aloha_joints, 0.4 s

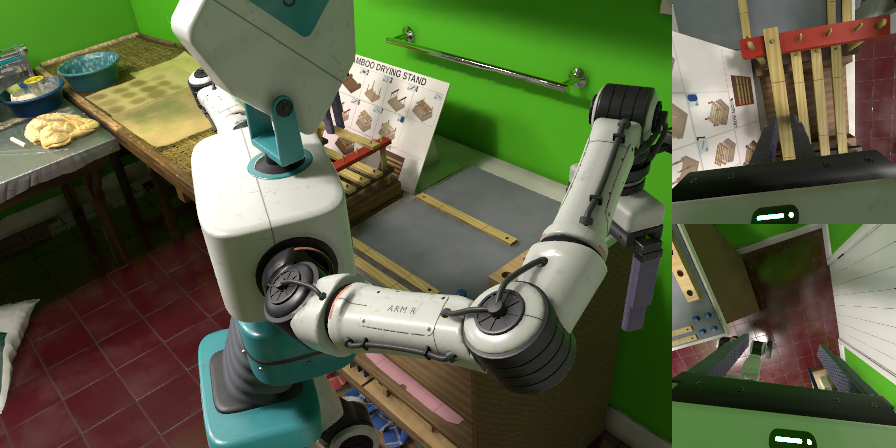R joints 121 54 -94 94 110 -109 43, 439 -301 318, 0 0 -100, 0 -100 0, 128. L joints 75 105 -67 84 101 -98 -82, 280 634 187, 6 -12 -99, -89 -45 0, 23. Torso joints 326. Base. Camera 1 -882 923, 13 82 -56, 96 -24 -13
[1.317, 1.829, -1.168, 1.462, 1.759, -1.715, -1.436, 0.18, 2.110, 0.939, -1.640, 1.644, 1.927, -1.908, 0.757, 1.00, 0.326, 0.000, 0.000, 0.000]

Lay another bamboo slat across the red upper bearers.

[1.316, 1.828, -1.169, 1.462, 1.759, -1.714, -1.436, 0.30, 2.110, 0.940, -1.640, 1.644, 1.927, -1.908, 0.756, 1.00, 0.326, 0.000, 0.000, 0.000]
